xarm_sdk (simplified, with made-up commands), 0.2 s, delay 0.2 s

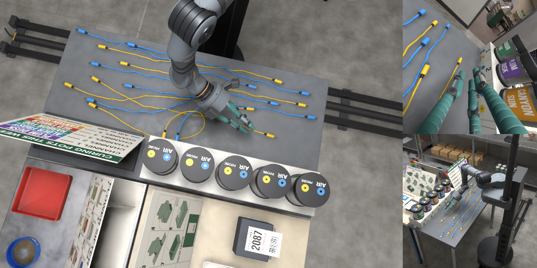R 512 193 87, 29 82 -50, 17 47 87, 24. Base. Camera 773 46 1058, -20 -1 -98, -19 98 3
arm.set_servo_cartesian([512.4, 193.4, 87.3, 119.9, -0.3, 160.3])
arm.set_gripper_position(163)
base.move(0.0, 0.0, 0.0)

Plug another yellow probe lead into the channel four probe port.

arm.set_servo_cartesian([508.2, 244.8, 62.6, 119.9, -0.4, 170.9])
